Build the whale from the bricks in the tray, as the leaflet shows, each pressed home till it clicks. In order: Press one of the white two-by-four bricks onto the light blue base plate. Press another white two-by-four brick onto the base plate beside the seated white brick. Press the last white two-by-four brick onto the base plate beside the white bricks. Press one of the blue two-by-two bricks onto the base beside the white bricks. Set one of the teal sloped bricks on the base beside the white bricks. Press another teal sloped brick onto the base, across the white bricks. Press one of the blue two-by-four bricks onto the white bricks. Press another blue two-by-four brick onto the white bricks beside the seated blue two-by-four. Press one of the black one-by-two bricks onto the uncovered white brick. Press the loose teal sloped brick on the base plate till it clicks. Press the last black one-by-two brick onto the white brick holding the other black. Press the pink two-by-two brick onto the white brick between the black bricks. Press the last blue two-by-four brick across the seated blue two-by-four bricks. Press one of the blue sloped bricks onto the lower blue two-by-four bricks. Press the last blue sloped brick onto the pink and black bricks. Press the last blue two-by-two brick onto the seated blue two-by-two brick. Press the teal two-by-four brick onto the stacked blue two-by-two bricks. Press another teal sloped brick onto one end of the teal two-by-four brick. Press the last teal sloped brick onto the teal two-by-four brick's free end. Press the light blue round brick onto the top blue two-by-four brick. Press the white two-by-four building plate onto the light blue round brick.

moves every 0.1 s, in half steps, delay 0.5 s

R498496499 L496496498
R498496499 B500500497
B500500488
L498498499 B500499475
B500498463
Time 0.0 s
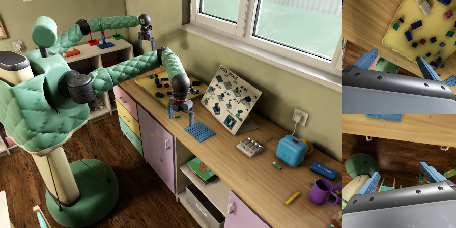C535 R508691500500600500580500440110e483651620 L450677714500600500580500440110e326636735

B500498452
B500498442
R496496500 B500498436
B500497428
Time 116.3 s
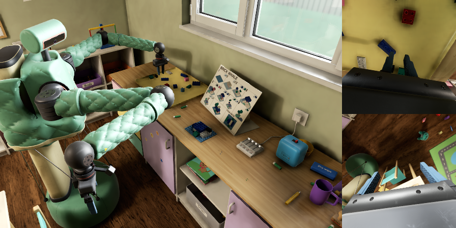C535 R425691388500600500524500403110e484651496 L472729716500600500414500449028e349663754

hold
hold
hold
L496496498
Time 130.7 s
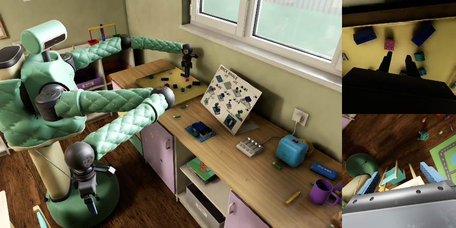C535 R426690388500600500524500403110e484650496 L527732710500600500531500405038e401665730

hold
hold
L499498497
hold
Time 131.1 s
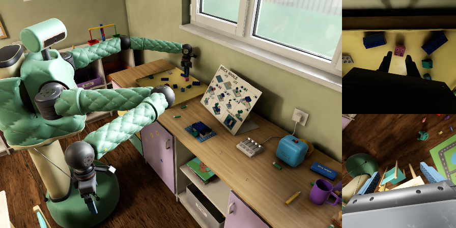C535 R426691388500600500524500403110e484650496 L527734714500600500534500406038e401666730

L499496497
hold
hold
hold
L498504499
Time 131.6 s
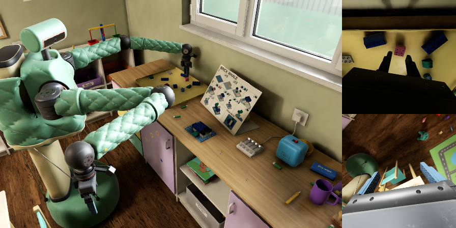C535 R426691388500600500524500403110e484650496 L527734714500600500534500406038e401666730

L498510499
L498518499
L498522499
L496524498
L498520499
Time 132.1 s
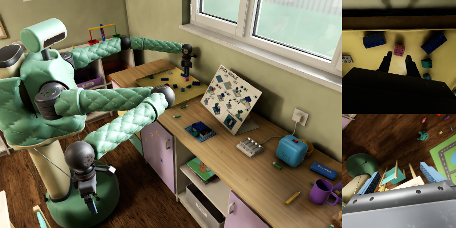C535 R426691388500600500524500403110e484650496 L527734714500600500534500406038e401666730

L498510499
hold
hold
hold
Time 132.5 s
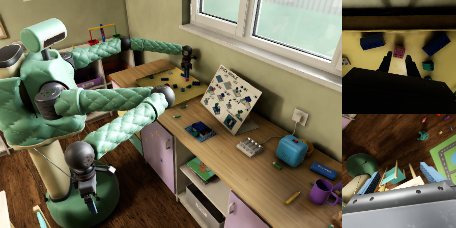C535 R426691388500600500524500403110e484650496 L527739714500600500534500406038e401669730

L497496501500500500463
hold
hold
hold
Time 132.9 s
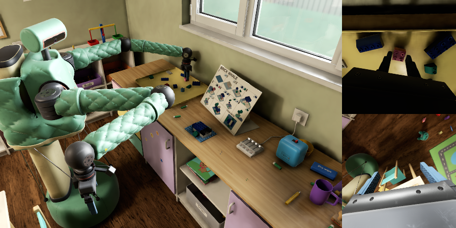C535 R426691388500600500524500403110e484650496 L527741714500600500534500406038e401670730

L498482499
L498458499
L499444484500504500500e517480488
L502446456500512500500
L507454428500518500500
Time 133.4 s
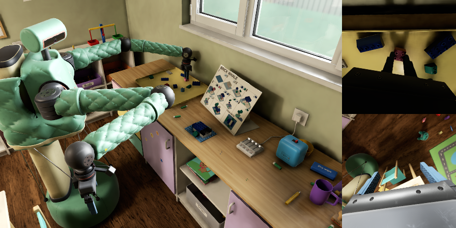C535 R426691388500600500524500403110e484650496 L527741714500600500534500406025e401670730

L509464404500522500500
L508476397500522500500e542496465
L508482394500522500500e546494460
L508482390500522500500e547498459
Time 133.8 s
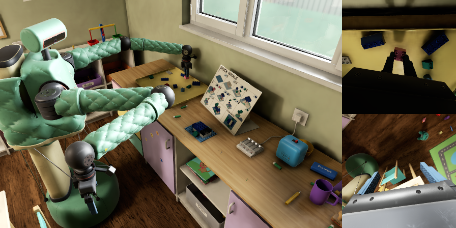C535 R425691388500600500524500403110e484651495 L527733711500600500532500405025e402665730

L508484394500522500500e546502456
L508488390500524500500e548508452
L510482389498524499500e553500448
L508492390499524502500e553504443
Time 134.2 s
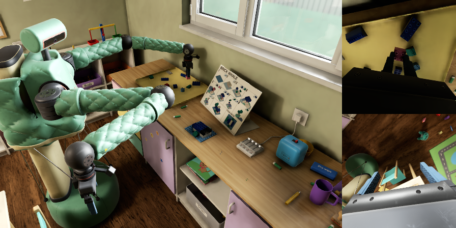C535 R426691388500600500524500403110e484650496 L530727691500600500516500401025e408662725

L508490393499524502500e552510441
L508490393498522499500e552506441
L507494392498522499500e552504436
L507494392500522500500
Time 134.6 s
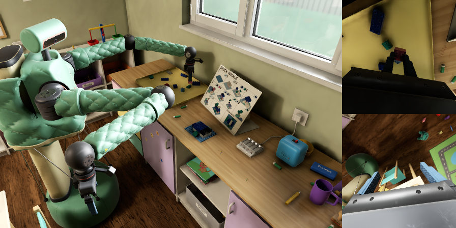C535 R426691388500600500524500403110e484650496 L532724667500600501499501400025e417661717

L508490393500522500500
L508496393498522499500
L508496394498524499500e549504424
L508496390500524500500
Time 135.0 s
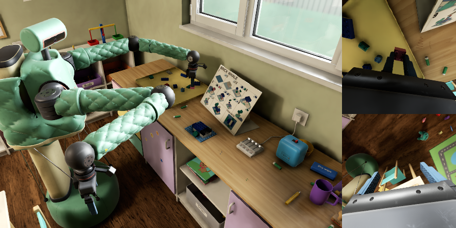C535 R426691388500600500524500403110e484651496 L535723643500600500481500402025e426661706

L509494391501522498500
L508498394499522497500
L508498394498524499500e542506411
L508498393500524500500
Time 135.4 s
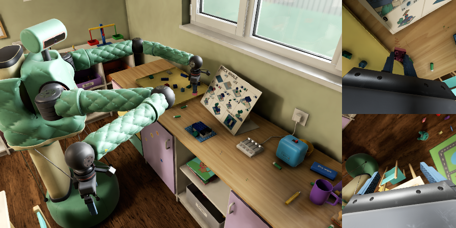C535 R426691388500600500524500403110e484651496 L537722619500600500465500406025e436661692

L508498393500522500500
L507500392498522499500
L506502394499522497500e532510395
L508502393501524498500e526508388
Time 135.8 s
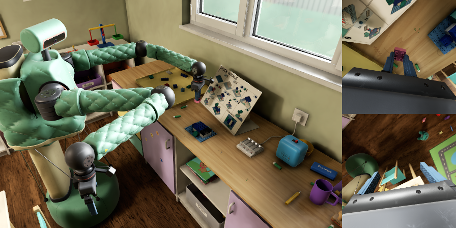C535 R426691388500600500524500403110e484651496 L540722595500600500449500414025e444661676

L508502393500524500500e522514384
L506510394500522500500e520520378
L508512399499520497500e513520384
L505514413499520497500e510520394
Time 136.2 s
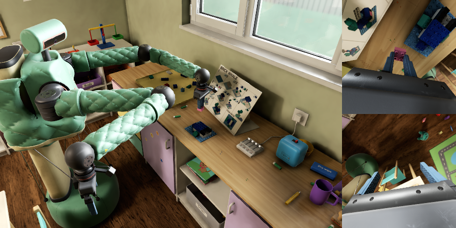C535 R426691388500600500524500403110e484651496 L542723571499600500435499424025e451662657

L503516444499514497500
L500516469500508500500
hold
hold
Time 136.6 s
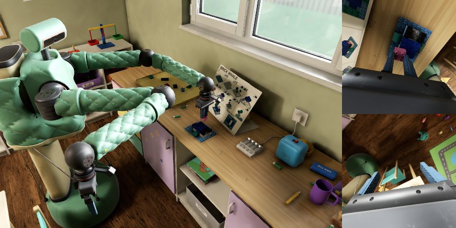C535 R426691388500600500524500403110e484650496 L545725548499600500423500437025e455663635

hold
L497498501
hold
hold
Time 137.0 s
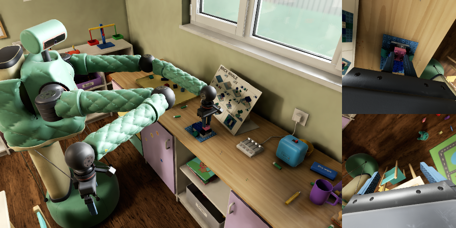C535 R426691388500600500524500403110e484650497 L546728536500600500417500444025e456665626

L498496504
L496496504
hold
hold
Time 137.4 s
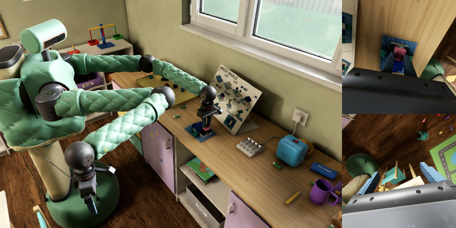C535 R426691388500600500524500403110e484651496 L546729536500600500417500444025e456665626

hold
L497504501
L498508504
L498508504
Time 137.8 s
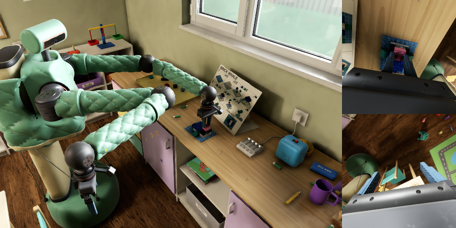C535 R426691388500600500524500403110e484651496 L546729537500600500417500444025e456665626

L496504503
L497506501
L497508501
L497510501
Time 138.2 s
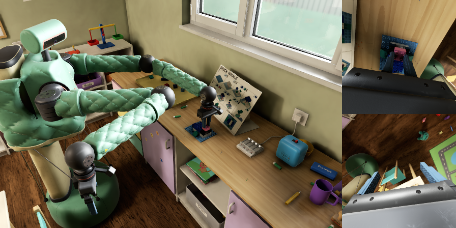C535 R426691388500600500524500403110e484651496 L546730537499600500417500444025e456666626

L496510503
L496508503
L496506503
L497504501
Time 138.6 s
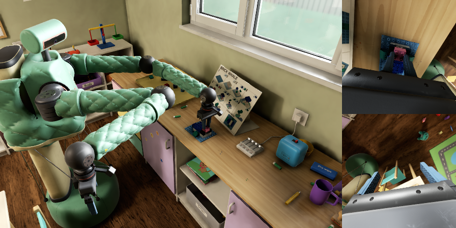C535 R426691388500600500524500403110e484651496 L546732537499600500417500444025e456667626

hold
hold
L497498501498500499510
L497498501498500499507
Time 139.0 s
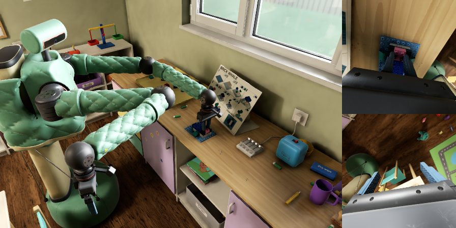C535 R426691388500600500524500403110e484650496 L546735537500600500417500444025e456669626

hold
hold
hold
L497490501
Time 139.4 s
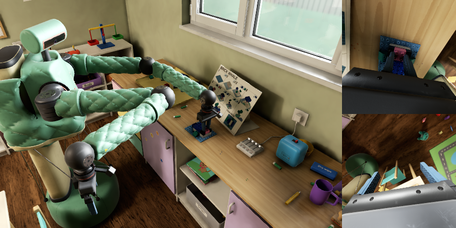C535 R426691388500600500524500403110e484651496 L546735537500600500417500444025e456669626

L500484504
L513484513
L526492520e499504466
L520502514e500506464
L505508507
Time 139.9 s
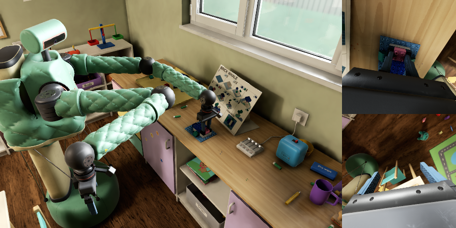C535 R426691388500600500524500403110e484651496 L546735537500600500417500444032e456669627

L496512503
L496514503
L498518504
L499516502
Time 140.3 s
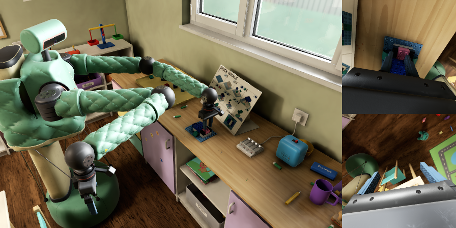C535 R426691388500600500524500403110e484650496 L550733540500600500417500444032e456668625

L499510502
L499504502
L498496504
L498488504
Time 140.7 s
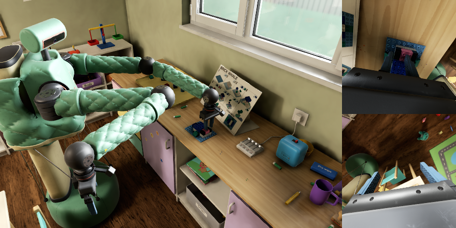C535 R425691388500600500524500403110e484650496 L550735540500600499417499444032e456669625

hold
hold
hold
L497494501
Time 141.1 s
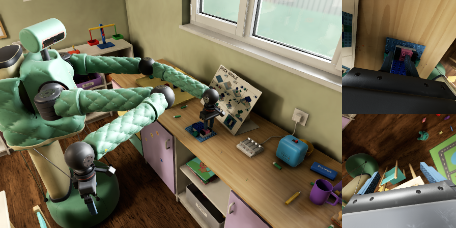C535 R426691388500600500524500403110e484650497 L550735540499600499417499444032e456669625

hold
hold
hold
hold
